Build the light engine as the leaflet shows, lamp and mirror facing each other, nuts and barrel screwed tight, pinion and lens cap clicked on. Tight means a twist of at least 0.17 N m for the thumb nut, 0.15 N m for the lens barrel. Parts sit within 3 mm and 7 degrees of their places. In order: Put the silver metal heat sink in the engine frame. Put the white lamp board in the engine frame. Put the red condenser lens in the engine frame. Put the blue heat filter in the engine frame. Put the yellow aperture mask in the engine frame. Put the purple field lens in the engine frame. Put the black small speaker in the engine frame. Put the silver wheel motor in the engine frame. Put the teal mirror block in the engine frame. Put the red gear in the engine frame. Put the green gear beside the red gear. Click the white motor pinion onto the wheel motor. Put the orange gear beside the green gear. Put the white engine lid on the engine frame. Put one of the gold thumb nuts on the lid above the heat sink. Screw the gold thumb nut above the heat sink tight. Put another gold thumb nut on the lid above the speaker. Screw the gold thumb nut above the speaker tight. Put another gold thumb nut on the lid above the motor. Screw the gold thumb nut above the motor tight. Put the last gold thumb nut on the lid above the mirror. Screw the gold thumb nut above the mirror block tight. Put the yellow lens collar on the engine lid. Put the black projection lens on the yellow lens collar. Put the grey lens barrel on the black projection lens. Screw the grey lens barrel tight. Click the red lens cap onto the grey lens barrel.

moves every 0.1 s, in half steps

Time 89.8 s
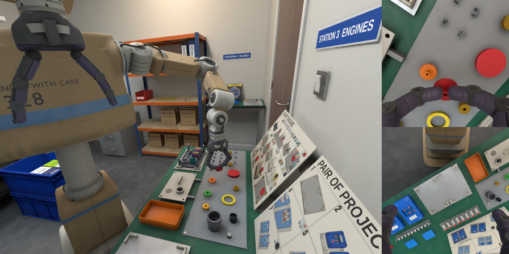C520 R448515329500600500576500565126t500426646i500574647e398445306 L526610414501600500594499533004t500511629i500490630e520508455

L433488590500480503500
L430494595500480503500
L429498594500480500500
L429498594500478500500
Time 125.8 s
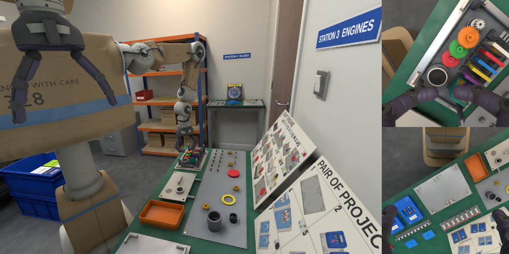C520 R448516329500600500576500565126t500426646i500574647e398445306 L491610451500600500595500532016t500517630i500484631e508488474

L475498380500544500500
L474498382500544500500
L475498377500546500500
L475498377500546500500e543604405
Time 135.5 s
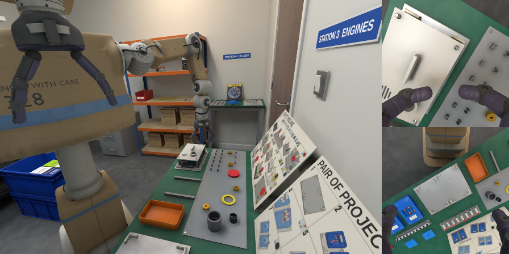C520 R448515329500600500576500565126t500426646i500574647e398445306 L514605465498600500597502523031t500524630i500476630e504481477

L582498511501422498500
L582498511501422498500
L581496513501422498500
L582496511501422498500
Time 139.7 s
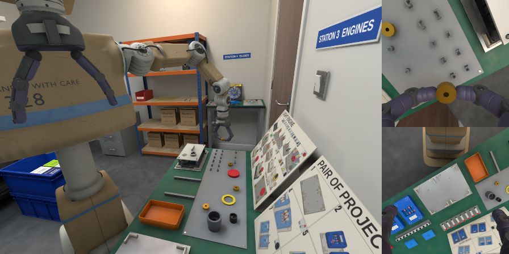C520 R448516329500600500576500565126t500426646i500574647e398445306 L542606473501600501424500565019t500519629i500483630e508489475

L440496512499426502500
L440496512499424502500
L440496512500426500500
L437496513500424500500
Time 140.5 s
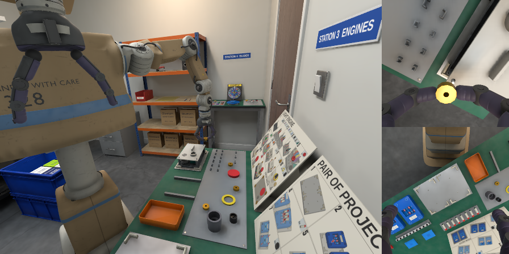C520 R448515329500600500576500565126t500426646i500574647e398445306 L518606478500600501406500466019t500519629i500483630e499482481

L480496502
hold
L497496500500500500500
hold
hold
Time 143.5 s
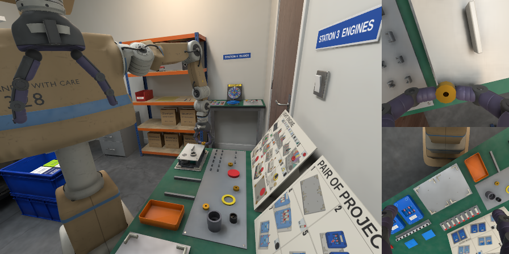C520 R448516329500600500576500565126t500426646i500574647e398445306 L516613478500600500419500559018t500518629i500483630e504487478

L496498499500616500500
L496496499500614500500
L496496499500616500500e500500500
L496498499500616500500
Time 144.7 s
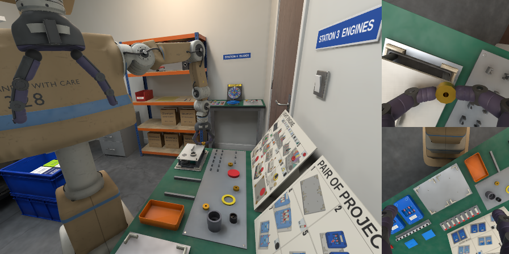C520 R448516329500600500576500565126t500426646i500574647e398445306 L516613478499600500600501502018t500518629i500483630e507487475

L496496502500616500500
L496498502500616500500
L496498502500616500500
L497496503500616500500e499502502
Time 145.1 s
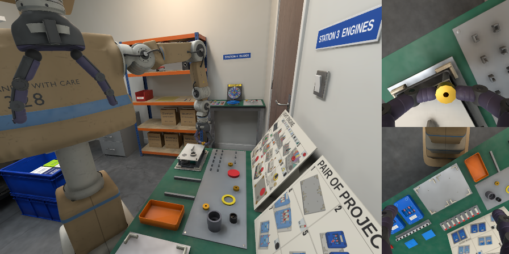C520 R448515329500600500576500565126t500426646i500574647e398445306 L516613478499600500568501427018t500518629i500483630e508487474

L497496503498616499500
L497496503498616499500
L497496503500618500500
L499496502500616500500
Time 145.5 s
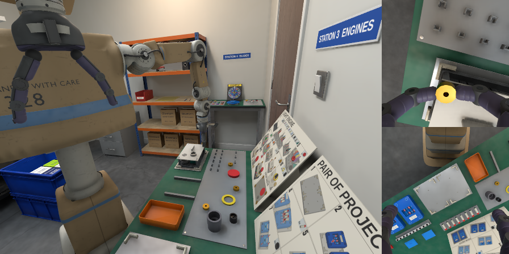C520 R448515329500600500576500565126t500426646i500574647e398445306 L516613478499600501492500400018t500518629i500483630e509487473

L499496502500608500500
L499496502498570499500
L499496502498528499500
hold
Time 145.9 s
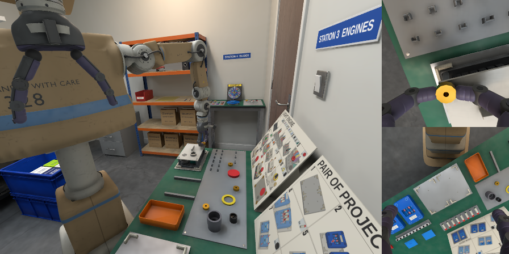C520 R448515329500600500576500565126t500426646i500574647e398445306 L516613479499600500452500412018t500518629i500484630e509487473

hold
L497496500500498500500t500495497i500507497
L497494500500496500500t500498499i500503499
L500488500500496500500t500501500i500499500
L498484499500490500500t500503500i500497500
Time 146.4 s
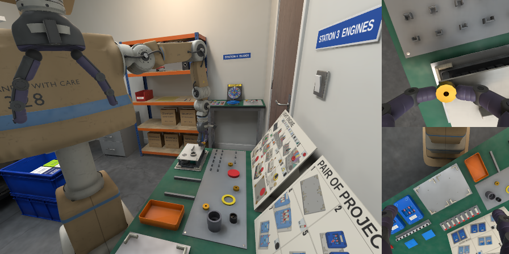C520 R448516329500600500576500565126t500426646i500574647e398445306 L516613479499600500453500412020t500520630i500483631e509486473

L497482500501454498500t500504500i500496500
L497484500500416500500
L496490499500396500500t500501500i500497500
L497496500500388500500
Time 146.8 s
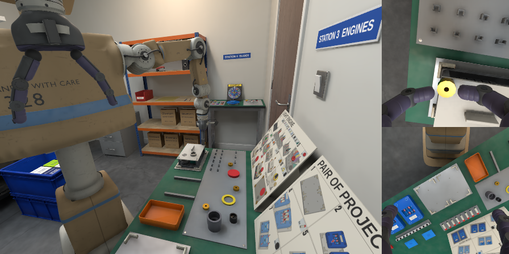C520 R448515329500600500576500565126t500426646i500574647e398445306 L516610478499600500502500400028t500523630i500479631e508484473

L497498500500386500500e492504509
L496498499500386500500
L496496499501386498500
L496496499501386498500
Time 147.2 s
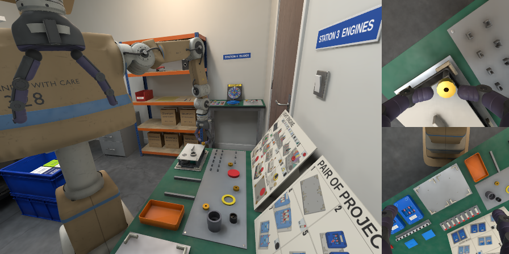C520 R448515329500600500576500565126t500426646i500574647e398445306 L516610478499600500574501433028t500523630i500478631e507484475

L497496500500386500500
L498498499500386500500
L498498499500388500500
L497496497500386500500e494506508
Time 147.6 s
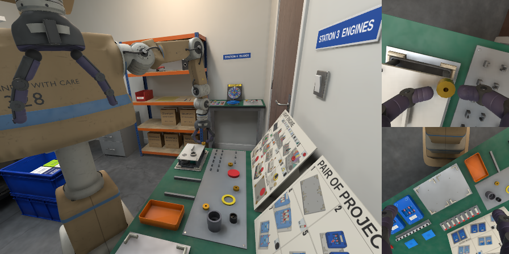C520 R448515329500600500576500565126t500426646i500574647e398445306 L516610478499600500600501509028t500523630i500478631e506484476

L498496499500388500500
L497496500500386500500
L497498500502386501500
L498496499500386500500
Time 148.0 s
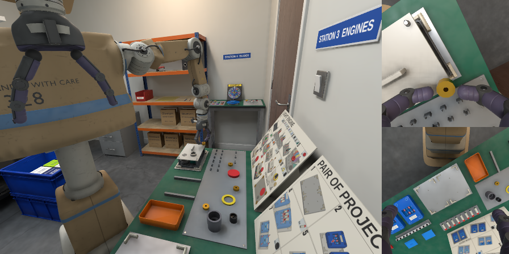C520 R448515329500600500576500565126t500426646i500574647e398445306 L516610478499600500561500579028t500523630i500478631e505484477

L498496499500388500500e489504509
L498496499500386500500
L497498500500388500500
L499498502500386500500
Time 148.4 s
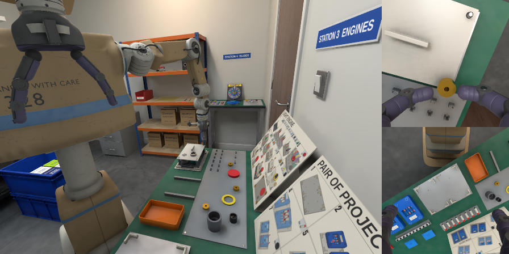C520 R448515329500600500576500565126t500426646i500574647e398445306 L516610478500600500485500599028t500523630i500478631e503485479

L499496502500386500500
L499496502500386500500
L497496500500388500500
L497498500502388501500
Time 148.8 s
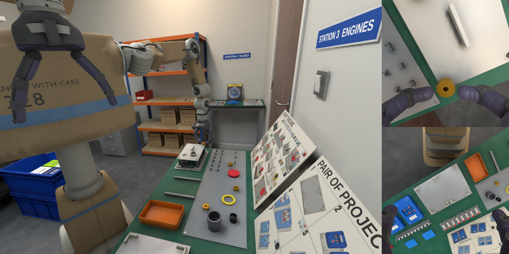C520 R448516329500600500576500565126t500426646i500574647e398445306 L516610478500600500417500556028t500523630i500478631e501485480

L497498500502386501500e489508509
L499496502501386498500
L499496502501388498500
L497496500500394500500
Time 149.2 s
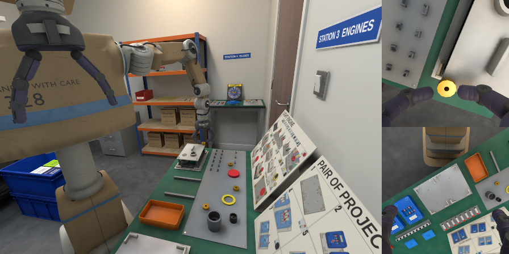C520 R448515329500600500576500565126t500426646i500574647e398445306 L516610478500600501403500477028t500523630i500478631e499486482

L497498500500434500500
L497496500500474500500
L497496500
hold
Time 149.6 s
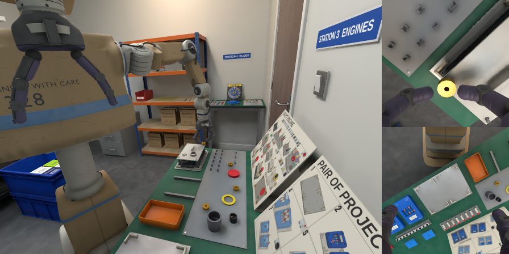C520 R448515329500600500576500565126t500426646i500574647e398445306 L516610478499600501414499449028t500523630i500478631e498486482

Lt500494500i500505500
L496498499498502499500
L496498499498504499500t500495500i500505500
Lt500497500i500505500
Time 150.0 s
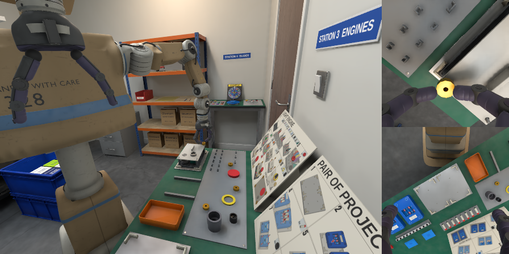C520 R448515329500600500576500565126t500426646i500574647e398445306 L516610478499600500413499450018t500517630i500483631e498486482

L497496500501510498500i500505500
L497496500500544500500t500498500i500501500
L498498499500580500500t500497500i500500499
L497498497500600500500t500497500i500499499
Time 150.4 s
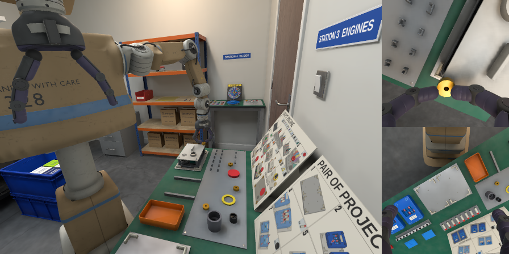C520 R448515329500600500576500565126t500426646i500574647e398445306 L516610478499600500401499487013t500514630i500484631e499486482

L497498497500604500500t500497501
L497498500500606500500t500497500
L499498502500610500500t500497500e507502495
L497498500499608502500t500497500
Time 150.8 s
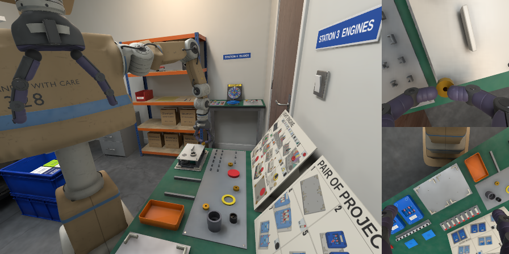C520 R448515329500600500576500565126t500426646i500574647e398445306 L516610478499600500420499560010t500510629i500483630e501485480

L498498499497608500500
L496498499498608499500t500498501
L496498499500608500500t500498501
L496498499500610500500t500498501
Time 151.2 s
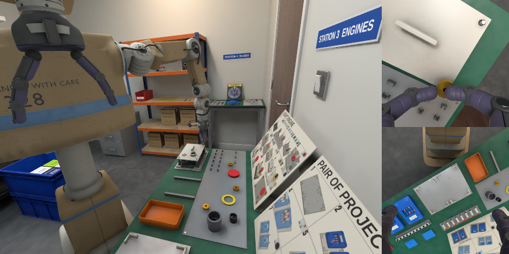C520 R448515329500600500576500565126t500426646i500574647e398445306 L516610478499600500486500599007t500507629i500483630e503485478

L497498500500610500500t500497500
L497498500498608499500t500501500i500503499
L497498500498606499500t500498498i500508497
L497498500500606500500t500496496i500512494
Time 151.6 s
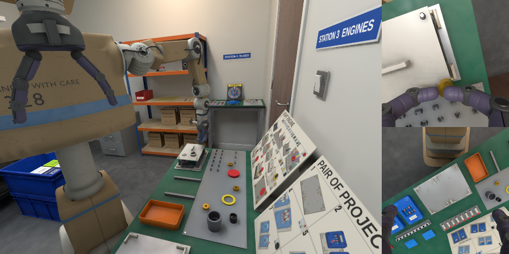C520 R448516329500600500576500565126t500426646i500574647e398445306 L516610478499600500559501581003t500505628i500485630e505484477

L496498502500606500500i500512494e505506497
L496496505500610500500t500496498
L499496502500610500500i500507497
L496498502500608500500t500502504i500501503
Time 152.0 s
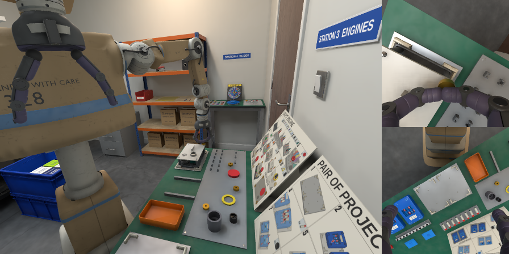C520 R448515329500600500576500565126t500426646i500574647e399445306 L516610478499600501599501515000t500503627i500490628e506484476

L497498500500610500500i500502503
L497496500498608499500i500503502
L499498502498606499500i500504501
L499500502500608500500i500505500
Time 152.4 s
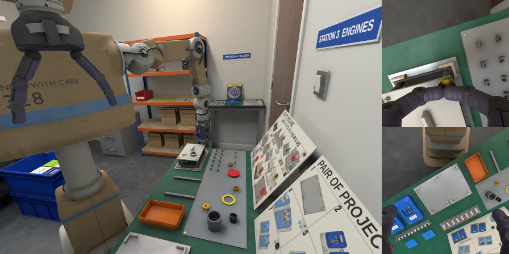C520 R448515329500600500576500565126t500426646i500574647e399445306 L516610478499600501580501441000t500505630i500492631e507484475

L499500502500610500500t500498499i500504498
L499500502500608500500t500495497i500508495e500504500
L500500500498608499500t500492495i500511492
L500500500497610500500i500511493
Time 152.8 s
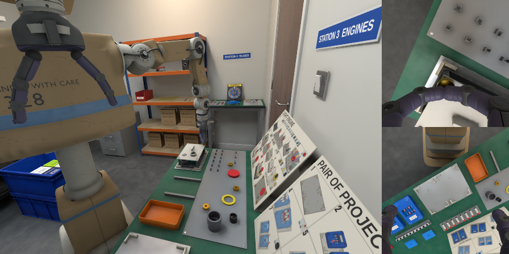C520 R448516329500600500576500565126t500426646i500574647e398445306 L516610478499600501515501401000t500504629i500493630e507484474

L499500502499606502500
L500500500500608500500
L498500499498600499500
L498500499498564499500
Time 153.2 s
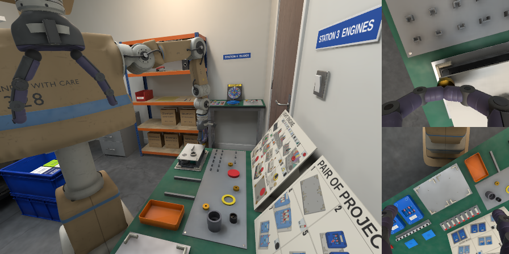C520 R448516329500600500576500565126t500426646i500574647e398445306 L516610479499600501446500416000t500504629i500493630e509484473

L498500499500526500500
hold
hold
L497496500500500500500
hold
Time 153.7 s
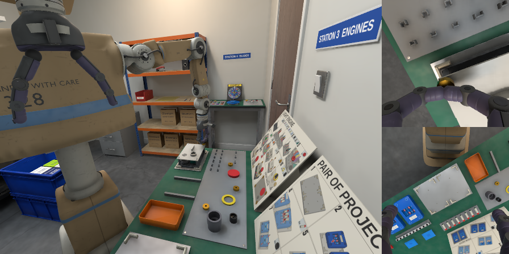C520 R448516329500600500576500565126t500426646i500574647e398445306 L516610478499600501441500419000t500504629i500493630e509484473

L497498500
hold
L497496500
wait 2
Lt500494495i500510493
hold
L497498500t500497497i500507495
L497500500498496499500t500507500i500497498
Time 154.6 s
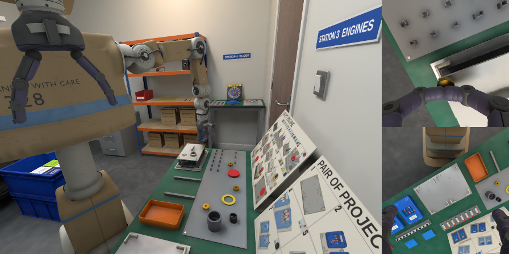C520 R448515329500600500576500565126t500426646i500574647e398445306 L516610479499600501441500419000t500505629i500493630e509484473

L497500500498470499500t500516502i500487501
L497498500500430500500t500518503i500484502
L497498497500404500500t500516503i500488502
L497500497501392498500t500511502i500493501
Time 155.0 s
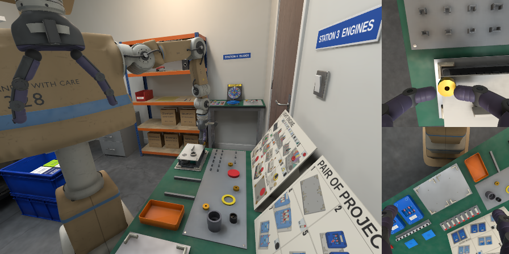C520 R448515329500600500576500565126t500426646i500574647e398445306 L516610479499600500480500402024t500520629i500480631e508484473

L497500497501392498500t500506501i500498500
L496498502500392500500t500499499
L497496500500392500500t500496499i500501500
L496496499502392501500
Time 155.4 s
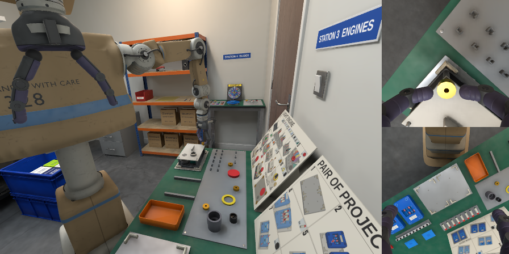C520 R448515329500600500576500565126t500426646i500574647e398445306 L516611479499600500554501416030t500524630i500478631e508484474

L496496499503392500500t500497500
L497496497501392498500i500501500e494506508
L497496500501392498500
L497496500500390500500
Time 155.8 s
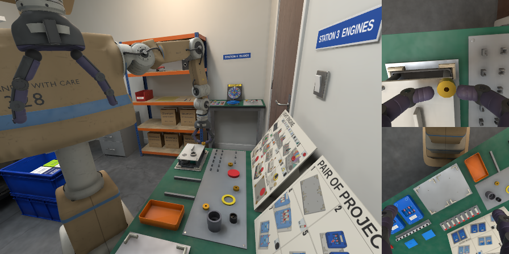C520 R448515329500600500576500565126t500426646i500574647e398445306 L516610478499600501598501479026t500521630i500479631e507484475

L497498500500392500500
L498498499500394500500
L498498499501392498500
L498496499501390498500
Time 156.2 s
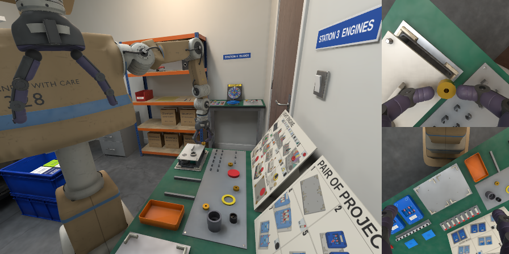C520 R448515329500600500576500565126t500426646i500574647e398445306 L516611478499600500584501554026t500521630i500479631e506484476

L498496499500392500500e494506508
L497496500500392500500
L497496500500392500500
L497498500500392500500
